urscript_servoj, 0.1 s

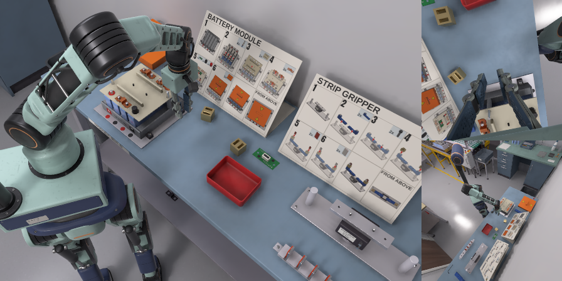R joints -53 -40 -113 121 -48 53 119, 146 -385 1017, 0 0 -100, -49 87 1, 26. Torso joints 448. Base. Camera -651 -237 1914, 58 -17 -80, -30 -96 0
servoj([-0.9333, -0.6926, -1.9748, 2.1065, -0.8294, 0.9210, 2.0740])
rq_move(207)
set_torso([0.448])
set_base([0.000, 0.000, 0.0000])

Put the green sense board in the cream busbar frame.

servoj([-0.9161, -0.7517, -2.0185, 1.9867, -0.8507, 0.9731, 1.9643])
set_base([0.000, 0.000, 0.0002])
